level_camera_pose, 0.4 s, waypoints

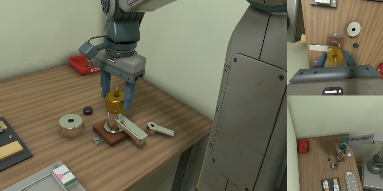R -25 342 503, -1 100 1, -82 -1 58, 57. Camera 452, 6 54 84, 99 -12 0
R494585376499600501418499558057

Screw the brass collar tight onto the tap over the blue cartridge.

R494586376499600500400499503017
